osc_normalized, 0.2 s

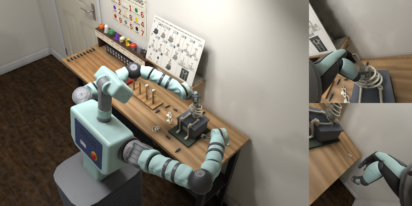R 483 -386 189, -1 1 -100, 99 17 0, 17, tips 13 18 104, 13 61 105, 5 36 62. L 623 -101 203, 18 -34 -92, -85 -53 3, 11, tips 13 -22 104, 13 -54 105, 5 -38 54. Base. Camera -437 -876 1409, 50 54 -68, 74 -67 1

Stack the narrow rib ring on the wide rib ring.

[0.000, 0.000, 0.000, 0.000, 0.000, 0.000, 0.56, 0.000, 0.000, 0.000, 0.000, 0.000, 0.000, 0.000, 0.000, 0.000, -0.001, -0.001, -0.007, 0.001, 0.000, 0.013, 1.00, 0.000, 0.000, 0.000, 0.000, 0.000, 0.000, 0.000, 0.000, 0.000, 0.000, 0.000, 0.000]
